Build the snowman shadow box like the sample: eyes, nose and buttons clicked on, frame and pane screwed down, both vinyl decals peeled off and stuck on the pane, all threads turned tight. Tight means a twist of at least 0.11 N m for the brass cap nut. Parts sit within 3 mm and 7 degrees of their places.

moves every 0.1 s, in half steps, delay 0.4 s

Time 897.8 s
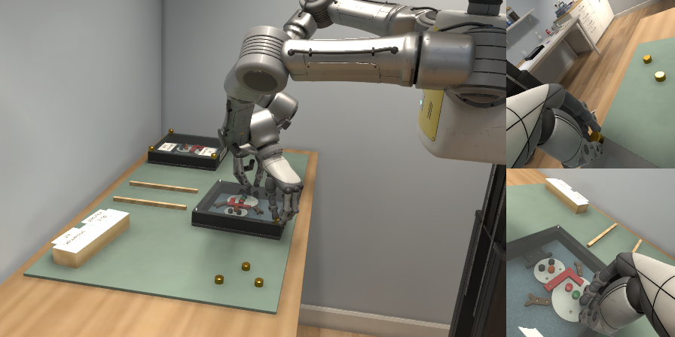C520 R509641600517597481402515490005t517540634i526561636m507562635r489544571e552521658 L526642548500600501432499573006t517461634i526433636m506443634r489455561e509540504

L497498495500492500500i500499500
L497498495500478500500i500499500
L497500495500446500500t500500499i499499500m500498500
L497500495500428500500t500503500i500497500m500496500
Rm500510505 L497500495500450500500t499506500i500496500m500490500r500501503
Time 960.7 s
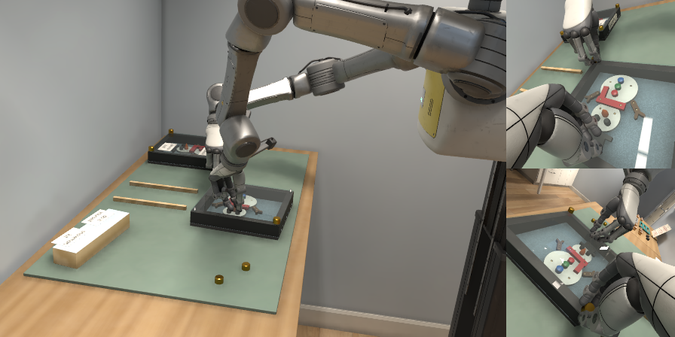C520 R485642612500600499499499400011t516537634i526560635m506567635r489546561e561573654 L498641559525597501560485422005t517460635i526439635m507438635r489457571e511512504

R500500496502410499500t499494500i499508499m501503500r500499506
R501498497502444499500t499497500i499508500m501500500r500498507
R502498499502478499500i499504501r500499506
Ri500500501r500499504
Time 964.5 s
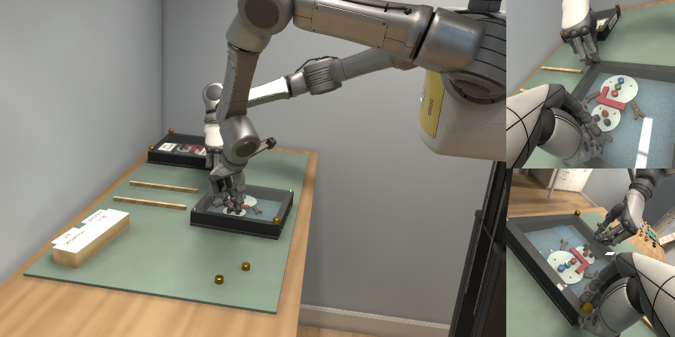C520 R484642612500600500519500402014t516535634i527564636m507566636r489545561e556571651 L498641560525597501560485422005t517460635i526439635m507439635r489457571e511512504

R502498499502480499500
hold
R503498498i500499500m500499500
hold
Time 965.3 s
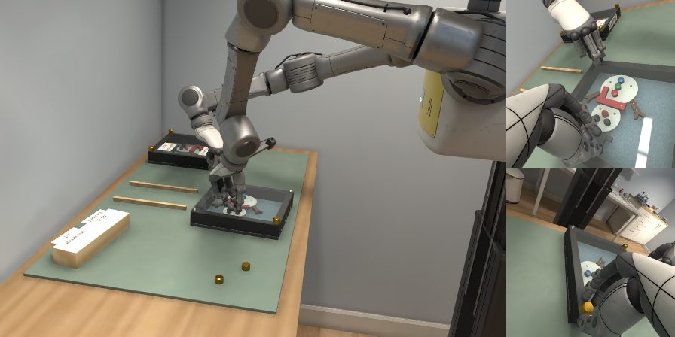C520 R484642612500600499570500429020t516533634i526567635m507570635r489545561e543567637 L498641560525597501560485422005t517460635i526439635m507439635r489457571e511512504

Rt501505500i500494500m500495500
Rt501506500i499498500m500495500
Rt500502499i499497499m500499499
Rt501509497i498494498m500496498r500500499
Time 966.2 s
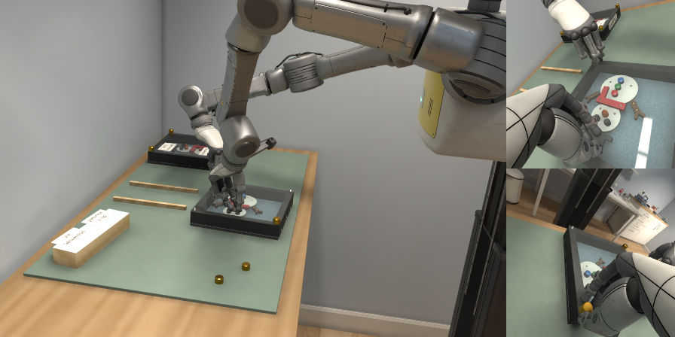C520 R484642612500600499570499429011t516537634i526564636m507564635r489543570e542567636 L498641559525597501560485422005t517460635i526439635m507439635r489457571e511512504

R502500499498574501500t501519493r500500497
R502500499498578501500t501519493r500501497
R502500499498572501500t501519493r500501497
R501498497499542503500t501519493r500501497
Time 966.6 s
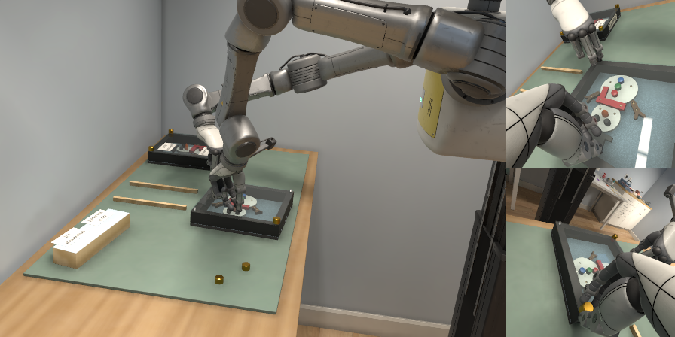C520 R484642612500600501546501411009t516538634i527563636m506563635r489543566e549569644 L498641559525597501560485422005t517460635i526439635m507439635r489457571e511512504

R499498498499514503500t501518493m500491496
Rt501518494i497492497r500501498
Rt501518494
R501498497500500500500t500518494r500502499
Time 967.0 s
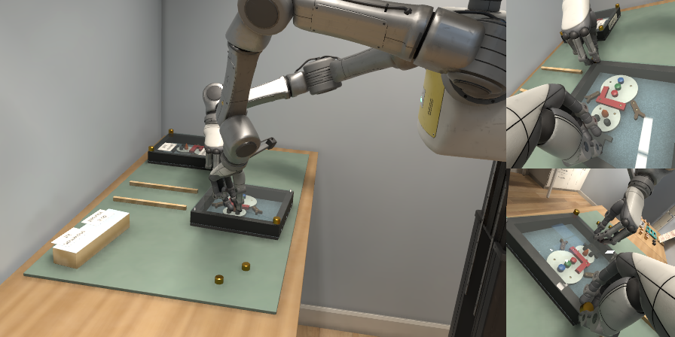C520 R485642612500600500501500400009t517538634i526562635m506564635r489545562e560572654 L498641559525597501560485422005t517460635i526439635m507438635r489457571e510512504

Rt500518494
Rt500518494
Rt500518494
Rt500518494
Rt500518494
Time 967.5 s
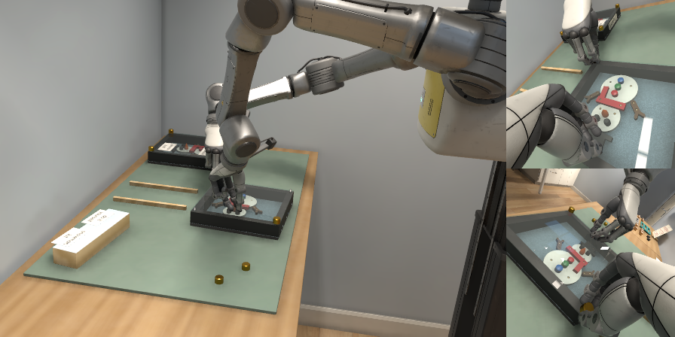C520 R485642612500600500500500400009t516538634i526562635m506564635r489547560e561572655 L498641559525597501560485422005t517460635i526439635m507439635r489457571e511512504

Rt500518493
Rt500518493
Rt499517494
Rt500508498i499496499m500496499
R499498498t500500501i500501500m500499500
Rt500499500m500501500 Lm502484507
Ri500501500
Rt500500499m500501499
R500500500t500499500i500501500m500502500
Rt499495500i499505500m500505500r500499501 Lm501484506
Ri499507499r500498505
Ri499507499m501503500r500499506
Rt500499500i500503500r500499506
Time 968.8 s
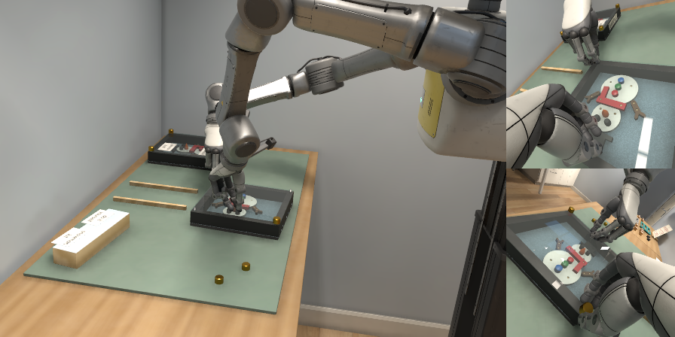C520 R485642612500600500500500400014t516535634i526565636m506566635r489547560e561572655 L498641559525597501560485422005t517460635i526439635m507439636r489457571e510512504

R501496497500496500500i501500500m501500500r500499506
R501496497500486500500
R501498497500462500500r500499503
R501498497500432500500i500499500
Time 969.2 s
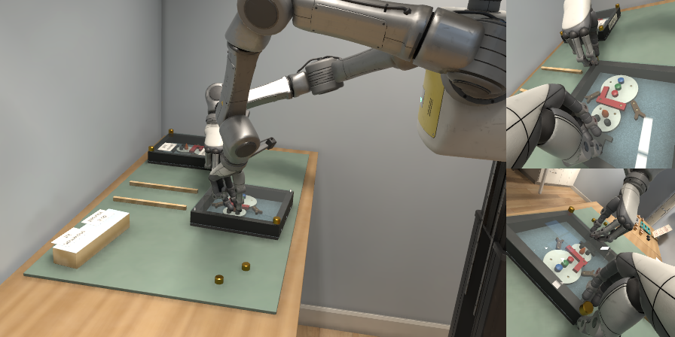C520 R484642612500600500500500400024t515531634i525572635m507571635r489545566e561572655 L498641560525597501560485422005t517460635i526439635m507439635r489457571e511512504

R498498497502414499500
R500500496502406499500r500500501
R501500495502430499500 Lm501483506
R501498497502470499500
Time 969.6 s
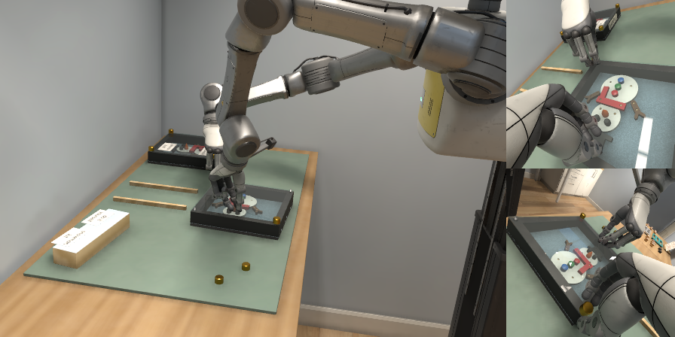C520 R484642612500600499528499404024t515531634i526571635m507571635r489544571e554571649 L498641560525597501560485422005t517460635i526439635m507439635r489457571e510512504

hold
Lm500484506
Ri500501500
Rt501504500i500497500m500497500
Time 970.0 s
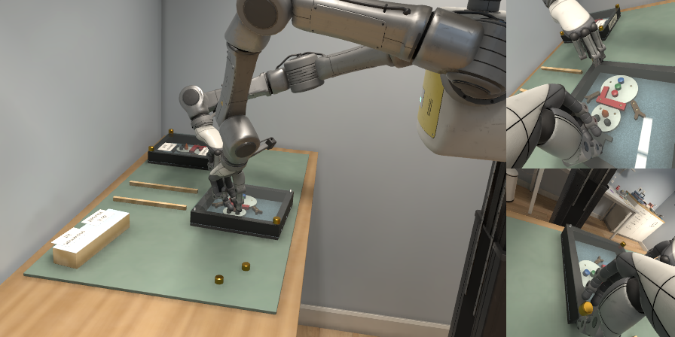C520 R484642612500600499570500428023t515531634i526570635m507570635r489544571e543567637 L498641559525597501560485422005t517460635i526439635m507438635r489457571e511512504

Rt501505500i500496500m500495500
Lm501484507
Rt501504500i500496500m500495500
Rt501504500i500496500m500499500
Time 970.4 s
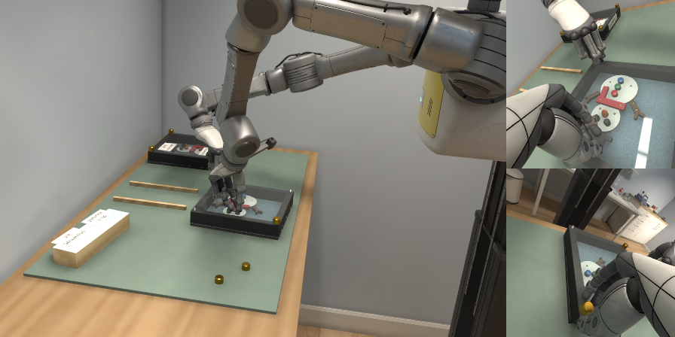C520 R484642612500600500570500429022t515532634i526570635m507570635r489544571e542567636 L498641560525597501560485422005t517460635i526439635m506439635r489457571e511512504

Rt500502500i499500500 Lm502484507
Rt500507498i499497499m500496498r500500499
Rt501514495i498494498m499492497r500500497
Rt501516494i499492497m499491496 Lm501484506
Rt501516494i499491497m499491496r500500497
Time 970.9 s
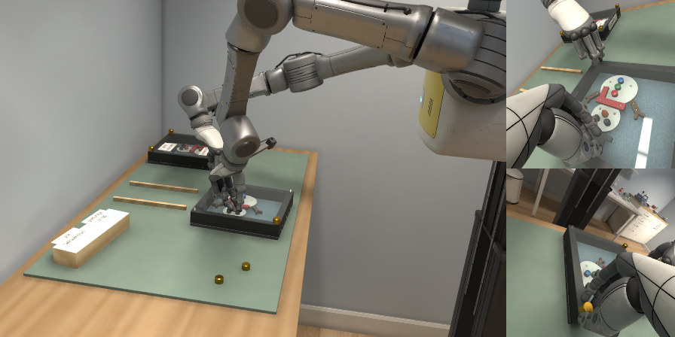C520 R484642612500600500570500428013t516537635i526566635m507566635r489544571e542567636 L498641559525597501560485422005t517460635i526439635m507439635r489457571e511512504

R503498498500514500500t501516494i499491497m500492497r500500497
R503498498500534500500t501516494i498491497r500500497
R504498500500556500500t501518494i498491497m500492497r500500497
R504498500501572502500t501519493r500500497
R503498501501578502500t501519493r500501497
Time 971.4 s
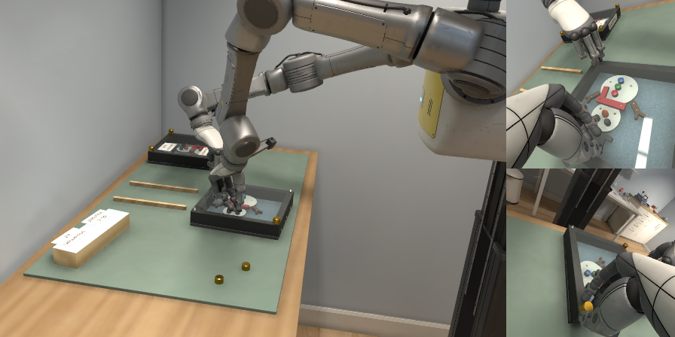C520 R484642612500600500567500426010t517538634i526565635m506564635r489544567e543568637 L498641560525597501560485422005t517460635i526439635m507439635r489457571e511512504

R502498499498576501500t501519493m500491496r500501497
R502498499498556501500t501519494
R501498497498524501500t501518494r500501498
Rt500516495i498494498
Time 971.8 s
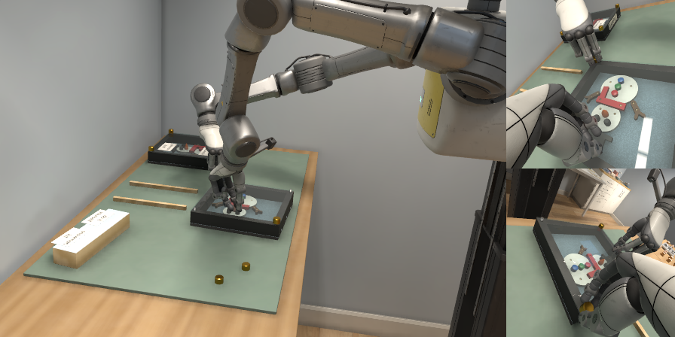C520 R484642612500600501524501403010t517538634i526564635m507565635r489544564e554570650 L498641560525597501560485422005t517460635i526439635m507439635r489457571e510512504

Rt501518493i498493498m499489495r500501499
Rt501518494i498494498m499490496r500501499
R499498498t500509497i499497499m499495498
Rt500499500i500500499m501500500r500499500
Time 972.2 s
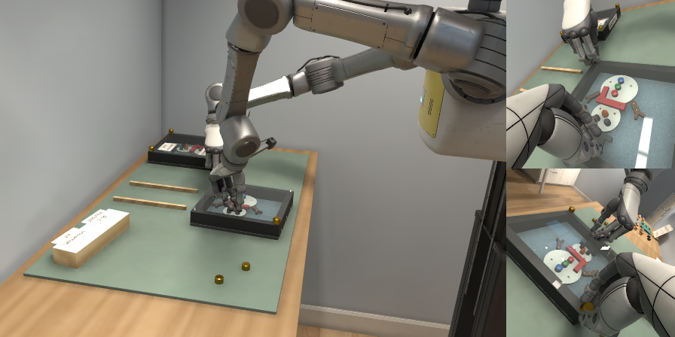C520 R485642612500600500500500400010t516538634i526563635m507565635r489546561e561572655 L498641560525597501560485422005t517460635i526439635m507439635r489457571e510512504

R499498498500498500500i500501500m500501500r500499501
R499496498500490500500t500499500
R499498498500464500500i500501500m500501500
R499500498500432500500t500499500m500502500
R498500497502438499500t499496500i500503500m500505500
R500498496502470499500i500503500m500505500
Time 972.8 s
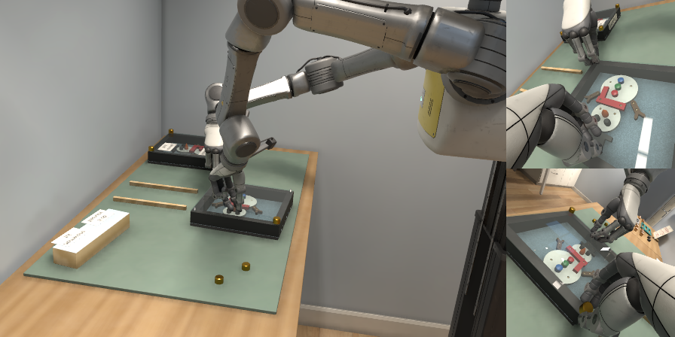C520 R484642612500600500503500400014t516536634i526566635m507567636r489545561e560572654 L498641559525597501560485422005t517460635i526439635m507439635r489457571e510512504

Ri500503500
Rm500501500r500499502
Rt500501500i499501500m500499500r500498508
Rt501504500i499497500m500495499r500498510
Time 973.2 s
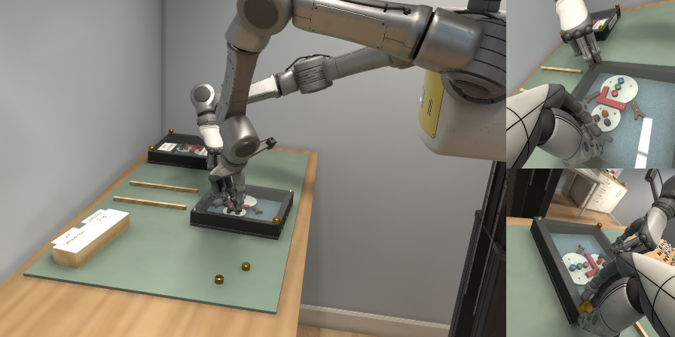C520 R484642612500600500539500408020t516533634i526568635m507570636r489545561e550570646 L498641559525597501560485422005t517460635i526439635m507439635r489457571e511512504

Rt501505500m500494499
Ri500496500m500495500
Rt501504500i500496500m500496500
Rt500499500m500496500
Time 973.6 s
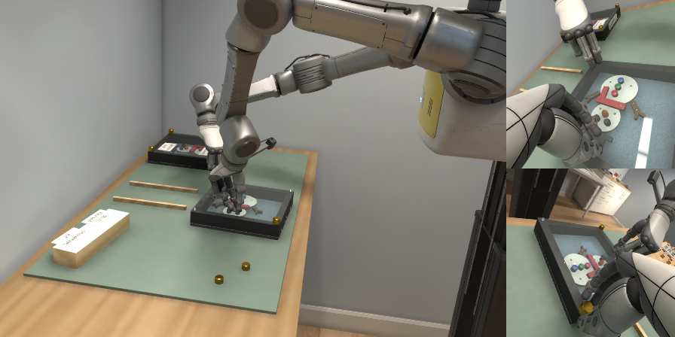C520 R484642612500600500539500408020t516533634i526569635m507570635r489543568e550570645 L498641560525597501560485422005t517460635i526439635m507439635r489457571e511512504

R502500499t500501500i499500500m500499500
Rt501513495i499495498m499495497r500501498
Rt503525490i498490496m499490495r500500497
Rt503530487i498486495m499487494r500500497 Lm501484506
Rt503528488i498486495m499487494r500500497
Rt503527488r500500497
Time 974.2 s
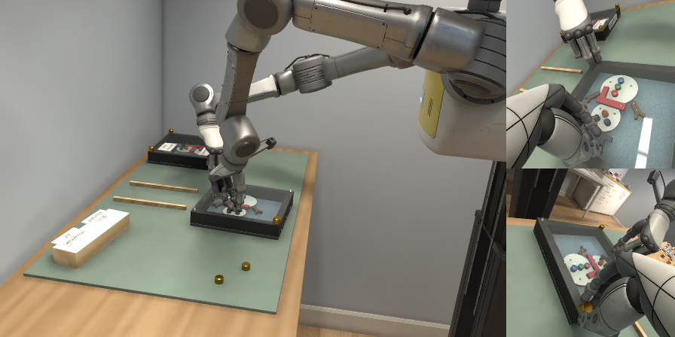C520 R484642612500600500539500408013t516537634i525566635m507565635r489543571e550570645 L498641559525597501560485422005t517460635i526439635m507439635r489457571e510512504

Rt502527488r500500497
Rt502527488i497485494m500490495r500500497
Rt502527488r500501497
Rt502527488r500501497
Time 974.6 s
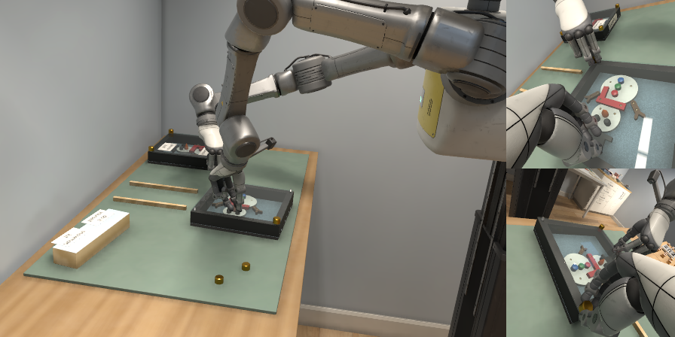C520 R484642612500600500539500408008t517539633i526565635m506562634r489544567e550570645 L498641560525597501560485422005t517460635i526439635m507439635r489457571e510512504

Rt502527488r500501497 Lm501483507
R503498498500506500500t502527488r500501498
R503498498500518500500t502527488
R503498498500524500500t502527488r500502499
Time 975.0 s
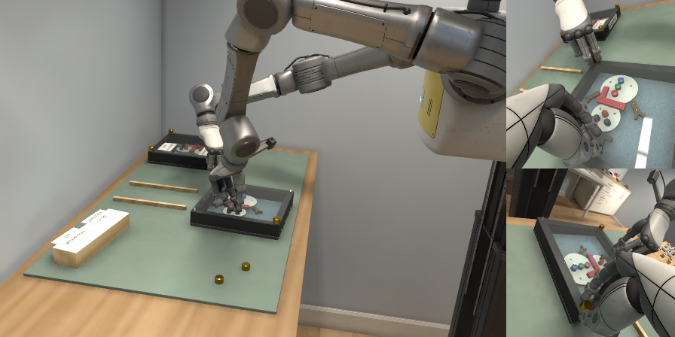C520 R484642612500600500539500408008t517539633i526565635m506562634r489544563e550570645 L498641560525597501560485422005t517460635i526439635m507439635r489457571e510512504

R503498498500526500500t502527488
R503498498500528500500t502527488i497486495
R503498498500528500500t501527488
R503498498500528500500t501527488
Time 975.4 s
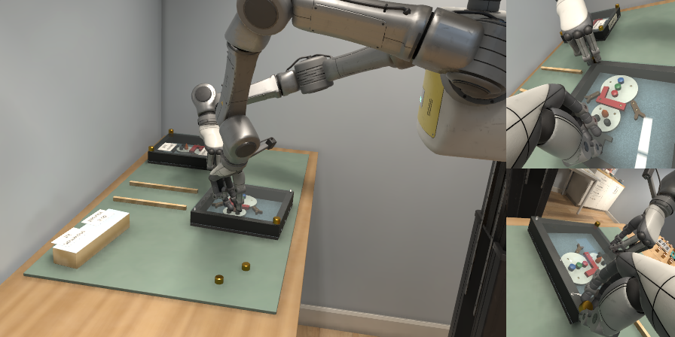C520 R484642612500600500529500404008t517539633i526565635m506562634r489546561e553570648 L498641560525597501560485422005t517460635i526439635m507439635r489457571e510512504

R502498496500528500500t501527488
R501498497500522500500t501527488
Rt501527488
R502498496t501527488
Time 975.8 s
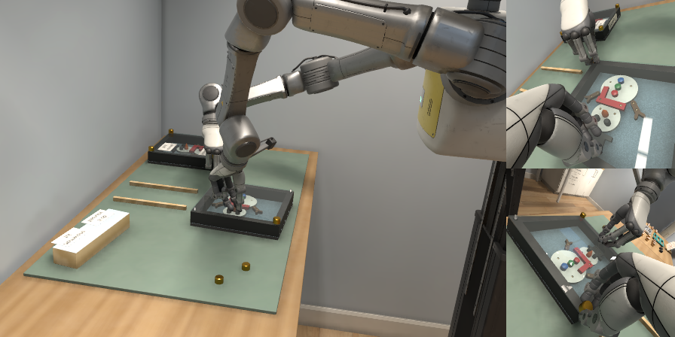C520 R484642612501600500509500400008t517539633i526565635m506562634r489547560e558571653 L498641560525597501560485422005t517460635i526439635m507439635r489457571e510512504

Rt501527488
Rt501526489m500491496
Rt500513496i498493498m500496498
Rt500499500i500501500m500499500
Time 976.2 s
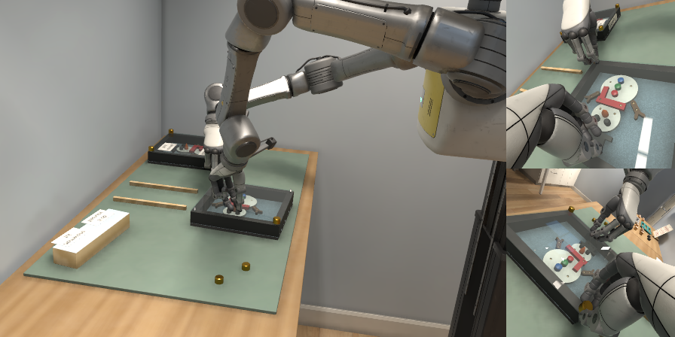C520 R484642612501600500500500400008t517539633i526565635m506562634r489547560e560571654 L498641560525597501560485422005t517460635i526439635m507439635r489457571e510512504

R503496498500498500500m500501500
R503496498500490500500i500501500
R502498499500464500500t500501500i500501500m500501500
R501500497501432502500t500500499i500502500m500501500
R500500496500438500500t500497500i500504500m500504500
R501498497502472499500t499496499m500504499
R502498499502494499500
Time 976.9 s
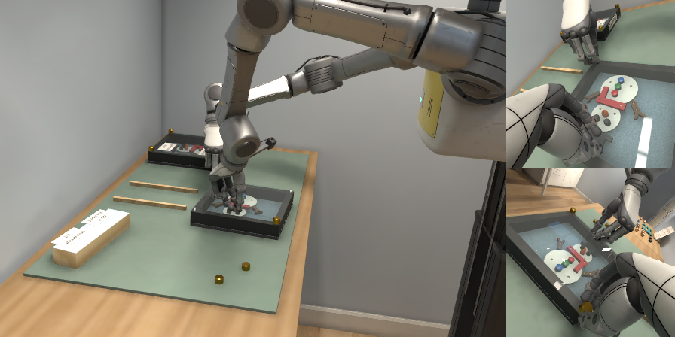C520 R484642612500600500507500400013t516537634i526566635m506564634r489547560e557571652 L498641560525597501560485422005t517460635i526439635m507439635r489457571e510512504

Rt500498500m500501500r500499503
Rt500498501i499501500m501503501r500497508
Rt500502501i499497500m501499501r500497510
Ri499496500m501497501r500498508
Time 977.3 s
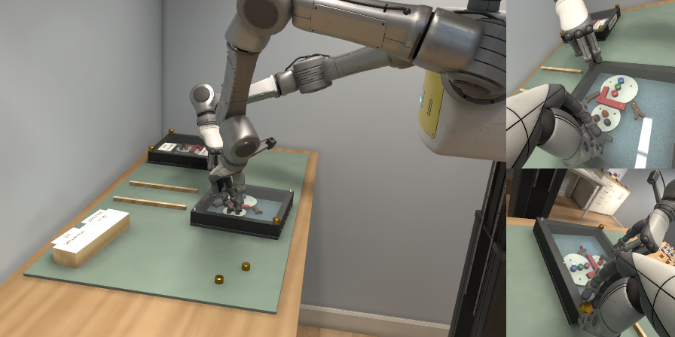C520 R484642612500600500540500408019t516534633i526570635m506568634r489547560e550570646 L498641559525597501560485422005t517460635i526439635m507439635r489457571e511512504

Rt501504500
Rt501504500i500496500m500496500
Ri500496500m500495500
Rt500501500i500496500
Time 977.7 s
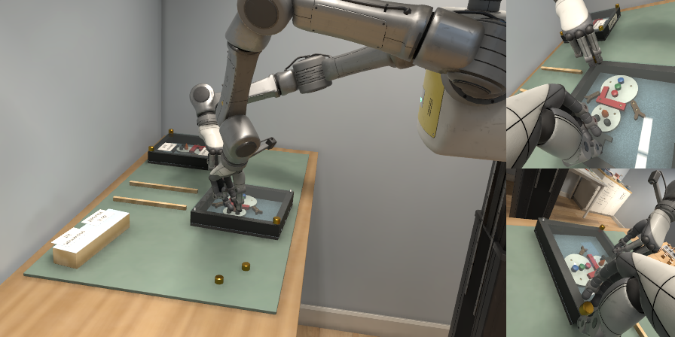C520 R484642612500600500540500408021t516533634i526570635m507569635r489544569e550570645 L498641559525597501560485422005t517460635i526439635m507439635r489457571e511512504

Rt500506498i500498499m500497499r500500499 Lm502484506
Rt502518494i499493497m499493496r500500497
Rt503529488i498488495m499488493
Rt503529488i497487495m499487493r500500497
Rt503528488i497486495m499486494r500500497
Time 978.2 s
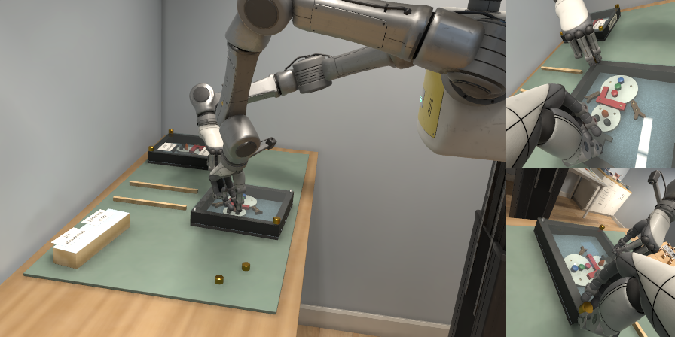C520 R484642612500600500540500408013t516535634i526565636m507564636r489543571e550570646 L498641559525597501560485422005t517460635i526439635m507438635r489457571e511512504

Rt503527488r500500497 Lm501483507
Rt503527488r500500497
Rt502527488r500500497
Rt502527489m501488494r500501497
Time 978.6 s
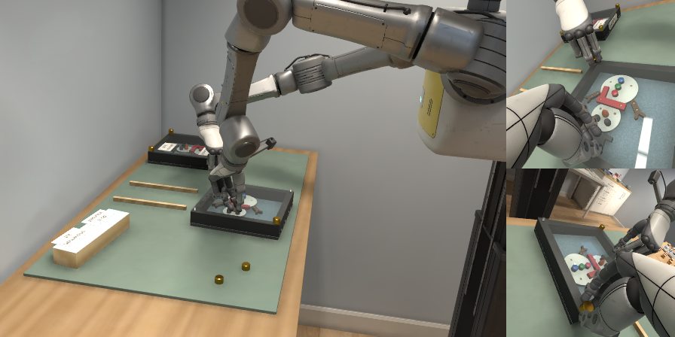C520 R484642612500600500540500408010t517539633i525565635m506564635r489543567e550570646 L498641559525597501560485422005t517460635i526439635m507439635r489457571e510512504

Rt502527489r500501497
R501498497500506500500t502527489
R503498498500518500500t502527488r500501498
R503498498501526502500t502527488 Lm501483507
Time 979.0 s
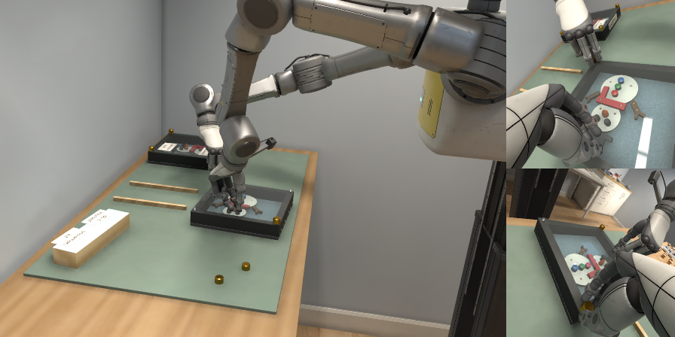C520 R484642612500600500540500408009t517539633i525565635m505563635r489544564e550570646 L498641560525597501560485422005t517460635i526439635m507439635r489457571e510512504

R502498499500528500500t502528488r499502499
R502498499500528500500t502528488
R502498499500528500500t502528488
R503498498500526500500t502527488
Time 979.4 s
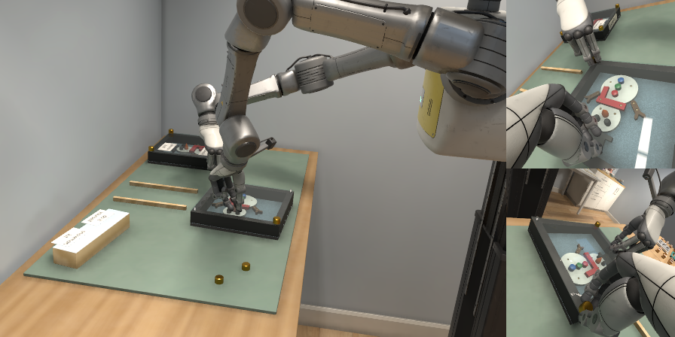C520 R484642612500600500529500404009t517538634i526564635m507563635r489545561e553570649 L498641560525597501560485422005t517460635i526439635m507439635r489457571e510512504

R503498498500528500500t502527488
R502498499500520500500t502528488
Rt502528488
R501498497500504500500t502528488
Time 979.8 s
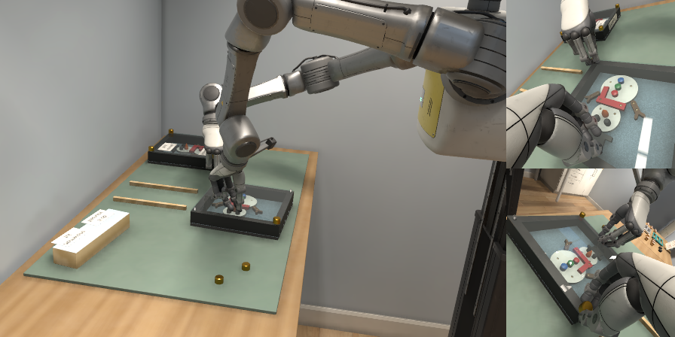C520 R484642612500600500509500400009t517538634i526564635m507563635r489546561e558571653 L498641560525597501560485422005t517460635i526439635m507439635r489457571e510512504

Rt502527488 Lm501483506
Rt501526489m499489494
Rt500513496i499494498m500494498 L505506497
R503496498t500499500i500501500m501500500 L505496497
